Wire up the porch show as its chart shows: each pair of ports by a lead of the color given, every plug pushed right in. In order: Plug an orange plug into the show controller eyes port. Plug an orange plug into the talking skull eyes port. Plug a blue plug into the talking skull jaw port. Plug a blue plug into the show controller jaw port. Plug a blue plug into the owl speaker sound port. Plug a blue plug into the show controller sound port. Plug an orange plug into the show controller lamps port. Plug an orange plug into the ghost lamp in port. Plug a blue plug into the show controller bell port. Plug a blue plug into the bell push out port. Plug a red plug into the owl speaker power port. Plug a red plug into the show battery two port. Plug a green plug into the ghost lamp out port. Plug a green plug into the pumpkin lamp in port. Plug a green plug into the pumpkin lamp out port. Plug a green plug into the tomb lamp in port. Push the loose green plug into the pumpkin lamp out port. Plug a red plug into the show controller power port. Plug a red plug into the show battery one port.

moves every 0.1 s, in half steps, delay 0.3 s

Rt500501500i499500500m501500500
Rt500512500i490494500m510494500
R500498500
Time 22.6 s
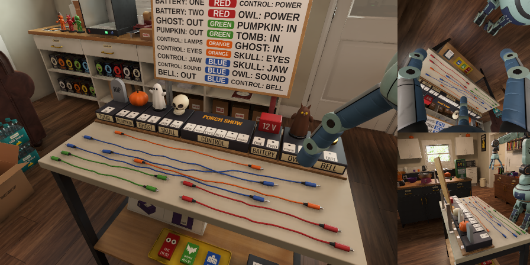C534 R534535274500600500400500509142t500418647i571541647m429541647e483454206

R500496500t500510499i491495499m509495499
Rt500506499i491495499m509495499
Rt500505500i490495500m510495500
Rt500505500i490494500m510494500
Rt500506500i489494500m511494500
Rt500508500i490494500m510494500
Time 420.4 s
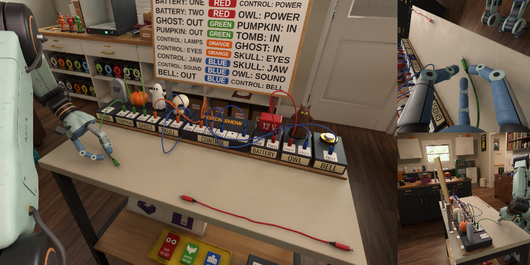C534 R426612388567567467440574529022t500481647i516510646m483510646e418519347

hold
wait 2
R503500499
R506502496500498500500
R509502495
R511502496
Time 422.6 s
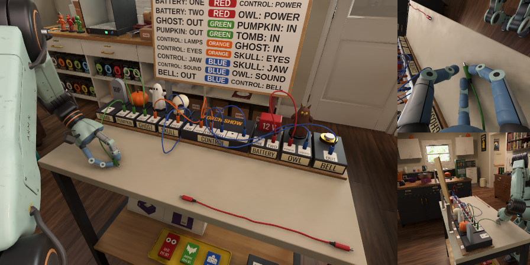C534 R432616385568567470438574527022t500481647i516510646m483510646e420517346

hold
hold
hold
hold
Rt500501500i500501501
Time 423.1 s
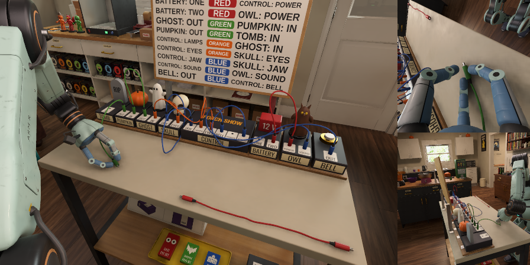C534 R432617385567567470438574527021t500481647i516509646m483509646e420517346

Rt500502499i498499499m502499499
Rt500507497i491495496m509495496
R502502501t500512494i485492491m515491492
Rt500512495i485492492m515492492
R500500500t500507497i489494494m511495494
Rt500501500i490497495m509498496
R500502500t500494503i498502500m501503501
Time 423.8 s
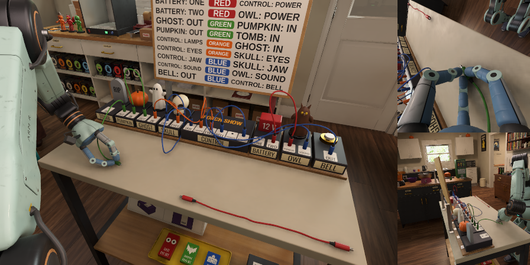C534 R433617385568567470438574527005t500491642i510504643m489504643e420517346

R500504500t500492504i501504501m498504502
R500506500t500497502i497501500m502502500
R500508500t500507496i489496494m511497494
R500508500t500510495i487495493m513496493
Rt500511494i483493489m517494490
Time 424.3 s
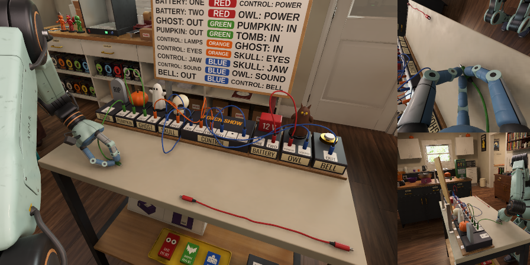C534 R433617385568567470438574527008t500487645i511504644m489504644e420517347

R501506498t500509495i482494489m518495490
Rt500510495i481493488m519494489
hold
hold
hold
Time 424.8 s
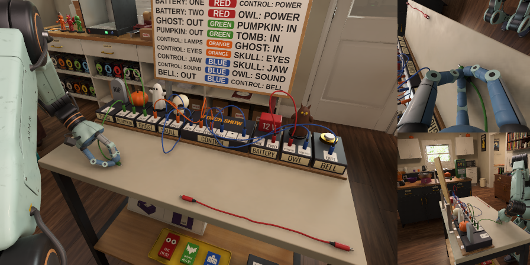C534 R432618385568567470439574528002t500493642i510501643m489501643e420518347

R498484504502502501500
R497462507507504505500
R495444511520512513500
R493436512535522520500
R492436514540526524500
R490438517539526526500
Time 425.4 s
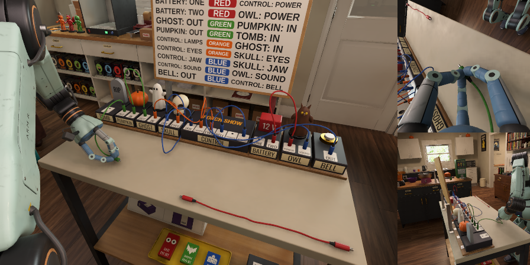C534 R432613386565571471437571532001t500495642i510502644m489501643e421515345

R484444526540526524500
R477452533540526524500
R471466542542526525500
R469476545541524527500
R468484547541524527500
